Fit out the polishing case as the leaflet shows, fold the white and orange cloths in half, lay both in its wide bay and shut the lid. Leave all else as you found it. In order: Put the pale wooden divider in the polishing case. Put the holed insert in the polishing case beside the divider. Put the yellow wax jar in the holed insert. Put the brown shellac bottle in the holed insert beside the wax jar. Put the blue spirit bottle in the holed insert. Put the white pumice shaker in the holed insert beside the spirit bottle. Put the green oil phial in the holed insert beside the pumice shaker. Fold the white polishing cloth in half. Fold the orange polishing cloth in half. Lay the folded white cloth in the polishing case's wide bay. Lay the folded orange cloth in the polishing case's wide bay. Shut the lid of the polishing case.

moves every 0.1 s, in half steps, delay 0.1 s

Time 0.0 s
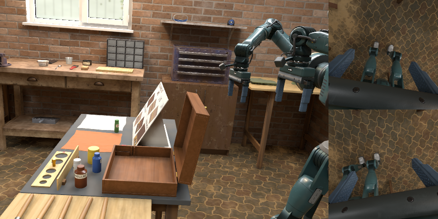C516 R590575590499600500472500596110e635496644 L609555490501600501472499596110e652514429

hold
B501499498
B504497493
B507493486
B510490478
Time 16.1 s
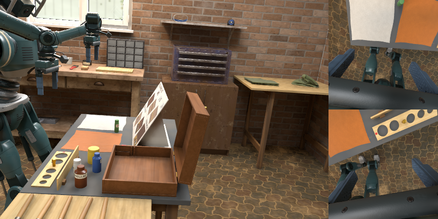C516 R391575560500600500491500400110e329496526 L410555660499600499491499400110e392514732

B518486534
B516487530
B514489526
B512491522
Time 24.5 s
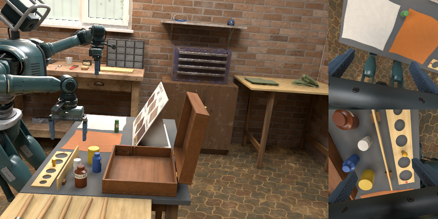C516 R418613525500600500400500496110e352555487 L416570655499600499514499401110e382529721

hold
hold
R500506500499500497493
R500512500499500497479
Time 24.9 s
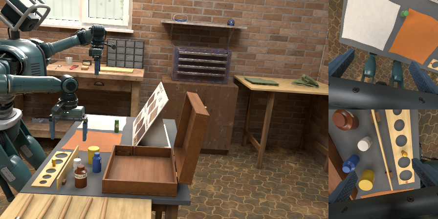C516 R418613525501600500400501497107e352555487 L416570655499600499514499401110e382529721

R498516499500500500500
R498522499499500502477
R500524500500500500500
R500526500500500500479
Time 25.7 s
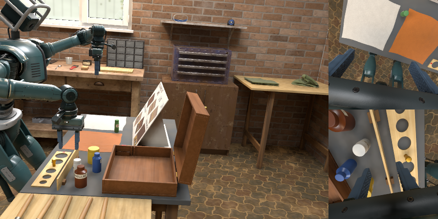C516 R418624525500600500400500497045e353555488 L416570655499600499514499401110e382529721

R500530500
R500536500500500500489
R500542500
R500546500500500500495
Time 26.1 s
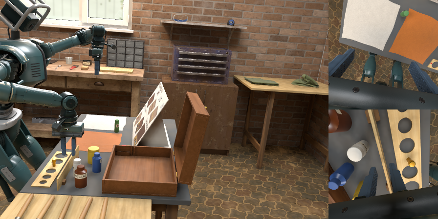C516 R418632525501600499400501497025e355556488 L416570655499600499514499401110e382529721

R500546500
R500540500
R500522500
hold
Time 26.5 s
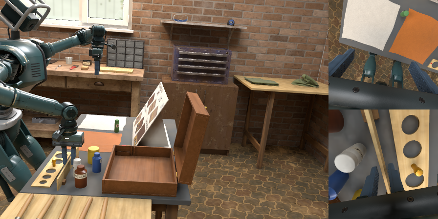C516 R418640525501600499400501497020e358558489 L416570655499600499514499401110e382529721

hold
R500500500501500498480
R500500500
hold
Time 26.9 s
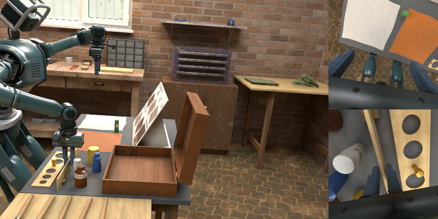C516 R418640525501600499400501497006e357558488 L416570655499600499514499401110e382529721

hold
hold
hold
R500478500
R500456500
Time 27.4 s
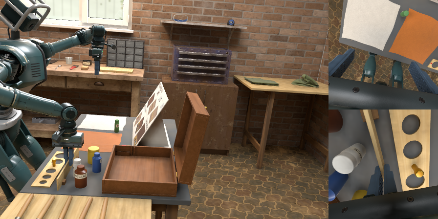C516 R418637525501600499400501496005e357557488 L416570655499600499514499401110e382529721

R500436500
R503420499
R507408500
R517410499
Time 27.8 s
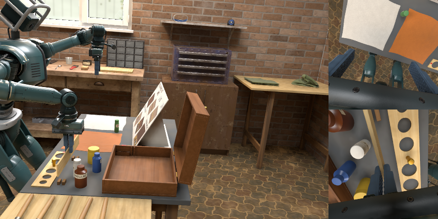C516 R419621525502600500400502497005e353555488 L416570655499600499514499401110e382529721

R551438503
R585472506
R601492507e590512526
R602498505e584508532
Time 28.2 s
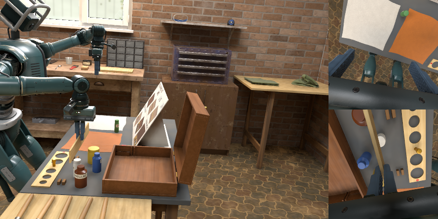C516 R437612526501600500400501497005e367557491 L416570655499600499514499401110e382529721

R603498504e583506538
R603500504e583504545
R603498504
R602500502
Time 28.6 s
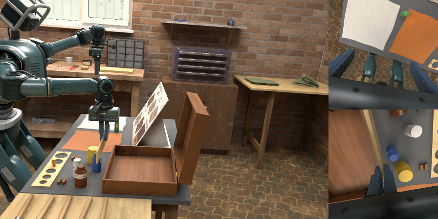C516 R460611528500600500400500497005e386558502 L416570655499600499514499401110e382529721

R598500505
R589500504
R568498502
R546500499
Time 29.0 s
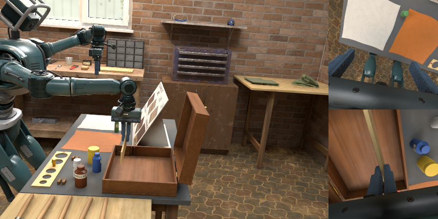C516 R477611529500600501400500497005e401558516 L416570655499600499514499401110e382529721

R524500497
R508500498
R501500498498500499500
R500500500
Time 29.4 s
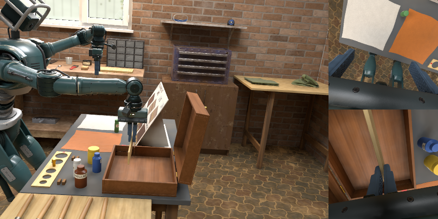C516 R478611529501600500400501497005e403558520 L416570655499600499514499401110e382529721

R500502500
R500514500503500499500
R500530500
R498540499504500501500
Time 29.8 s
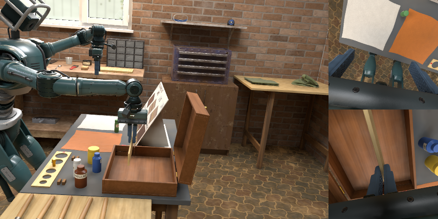C516 R478616529501600501400501497005e403560519 L416570655499600499514499401110e382529721

R497542501506500502500
R497536501504500501500
R500528500503500499500
R500514500
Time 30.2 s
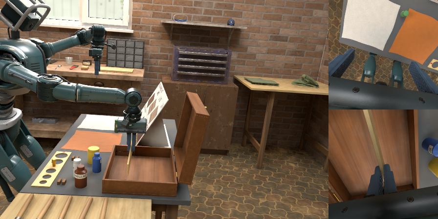C516 R478623529501600504400501497005e403563520 L416570655499600499514499401110e382529721

hold
R500500500
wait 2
R500504500
R500508500
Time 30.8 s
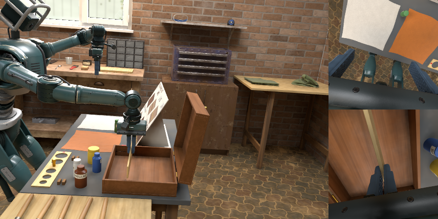C516 R478623529501600504400501497005e403564520 L416570655499600499514499401110e382529721

R500510500
R501510498
R501510496
R499508494
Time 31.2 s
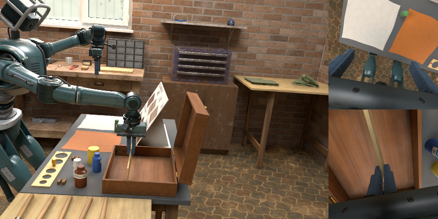C516 R478626528501600504400501497005e403565520 L416570655499600499514499401110e382529721

R499506497497500501500
R499508497
R499512497496500499500
R498514499496500499500
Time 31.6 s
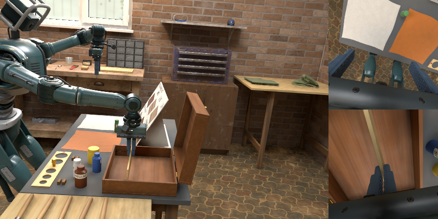C516 R478627529500600502400501497005e403565521 L416570655499600499514499401110e382529721

R498512499
R501512498497500501500
R501512498
R500512500
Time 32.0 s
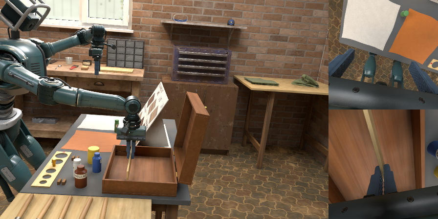C516 R478630529500600500400500497005e403566521 L416570655499600499514499401110e382529721

R500512500498500499500
R500512500
R500512500
R500512500
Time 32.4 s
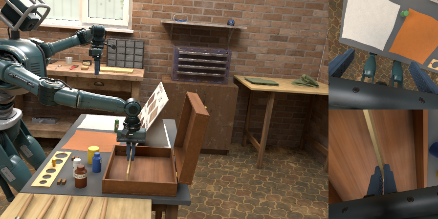C516 R478632529501600499400501497005e403567522 L416570655499600499514499401110e382529721

R500510500
R500510500
R500510500
R500510500
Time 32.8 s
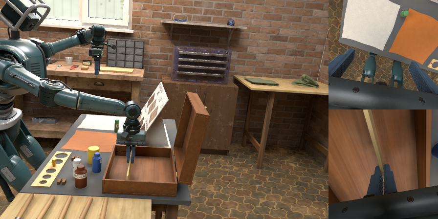C516 R478635529501600499400501497005e404568522 L416570655499600499514499401110e382529721

R500512500
R500512500
R500510500
R500510500
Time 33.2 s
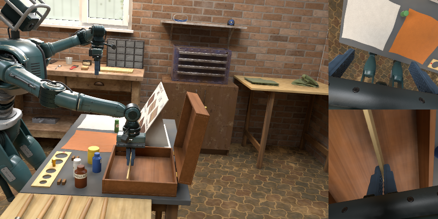C516 R478638529501600499400501496005e404569523 L416570655499600499514499401110e382529721

R500508500
hold
hold
R500502500500500500500
hold
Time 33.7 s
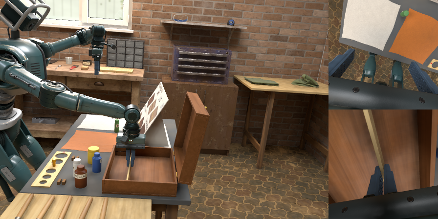C516 R478638529501600500400501497005e404570523 L416570655499600499514499401110e382529721

hold
hold
R500500500
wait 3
R500500500500500500517
hold
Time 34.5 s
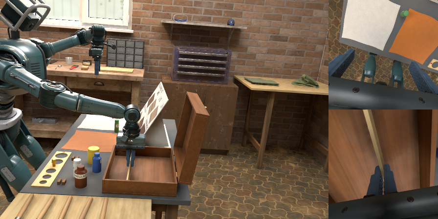C516 R478638529501600500400501497015e404570523 L416570655499600499514499401110e382529721

hold
hold
R500498500
R500482500
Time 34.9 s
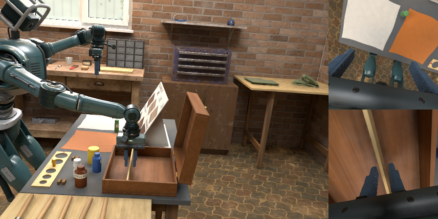C516 R478638529501600500400501497022e404570523 L416570655499600499514499401110e382529721

R497462501499500502500
R479448503
R453446502500500500504
R423462500
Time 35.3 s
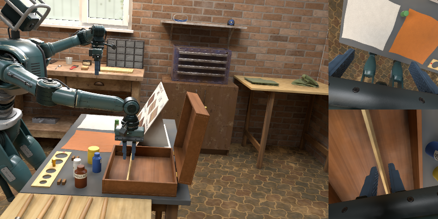C516 R471626529501600499400501497026e399565515 L416570655499600499514499401110e382529721

R402484503502500501504
R392494503
R390496504501500503503
R391496505
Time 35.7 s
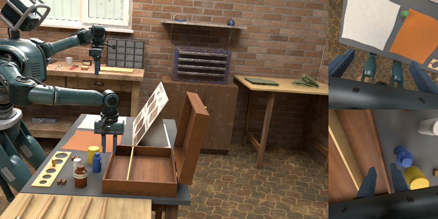C516 R451625529501600499400501496032e381562499 L416570655499600499514499401110e382529721

R391496505
R392496503502500501500
R392496503502500501505
R390496504
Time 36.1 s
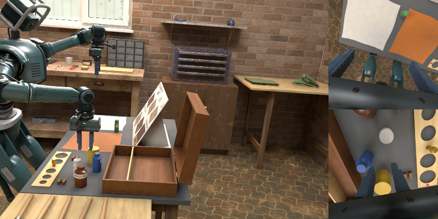C516 R427624529501600499400501496037e363558490 L416570655499600499514499401110e382529721

R392496503
R398500502
R410508502
R440522504
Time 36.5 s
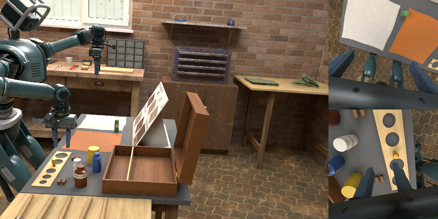C516 R403625530501600499400501496037e345552487 L416570655499600499514499401110e382529721

R470532502502500501503
R491524499
hold
hold
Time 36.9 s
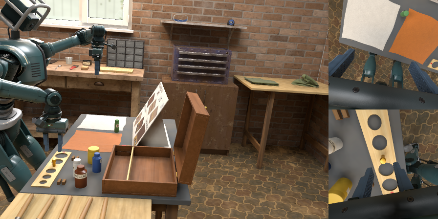C516 R401629530501600500400501496040e343551486 L416570655499600499514499401110e382529721

hold
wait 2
R500522500499500502497
R501544498
R501552498500500500496
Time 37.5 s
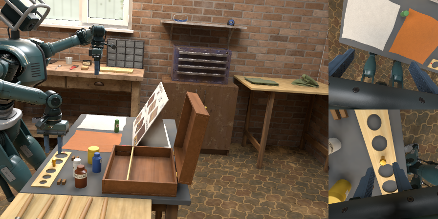C516 R401634530500600499400500496037e346552487 L416570655499600499514499401110e382529721

R500552500498500499493
R500546500
R500538500
R500522500
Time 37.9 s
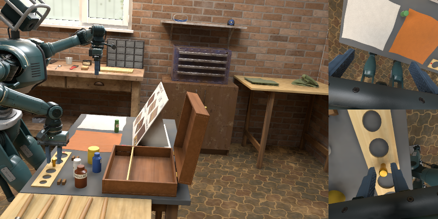C516 R402644530500600499400500496030e350555487 L416570655499600499514499401110e382529721

hold
hold
R502500501500500500470
hold
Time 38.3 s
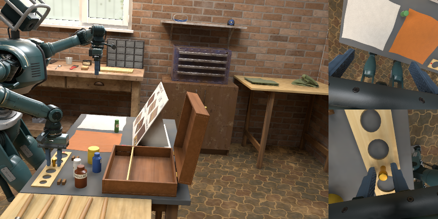C516 R402645530500600498400500496025e350555487 L416570655499600499514499401110e382529721

hold
hold
hold
hold
R500476500
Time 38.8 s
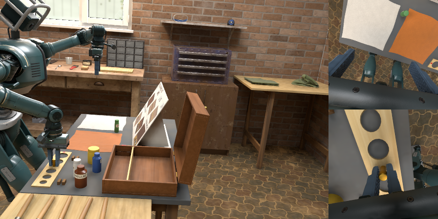C516 R402645530500600498400500496015e351555487 L416570655499600499514499401110e382529721

R500452500
R498428499e467486495
R503410499e464488496
R513406499e478496497
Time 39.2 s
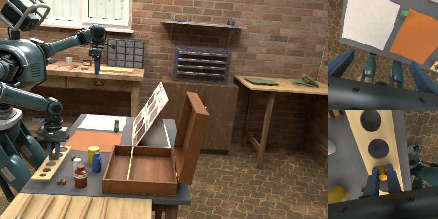C516 R402632530501600499400501496015e344552487 L416570655499600499514499401110e382529721

R529416500
R562452500
R594486500
R606504499
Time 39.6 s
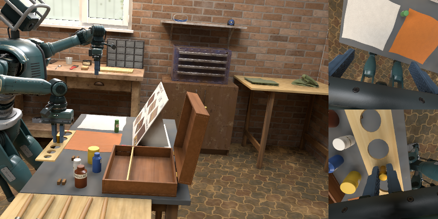C516 R412618530500600499400500496015e353555488 L416570655499600499514499401110e382529721

R606506499
R606506499
R608506500
R611506499
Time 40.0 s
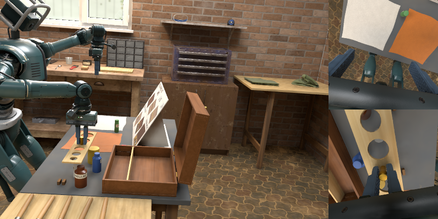C516 R435619530499600499400499496015e372560494 L416570655499600499514499401110e382529721

R609504498e580512546
R602504498e575506550
R595504498e568506552
R573504498e554504545
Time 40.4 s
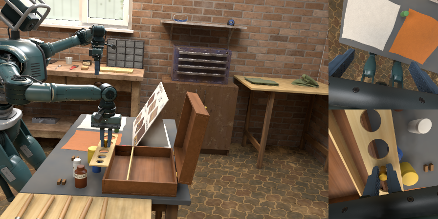C516 R460620530499600500400499497015e390562505 L416570655499600499514499401110e382529721

R552502498
R526500498
hold
R501502498
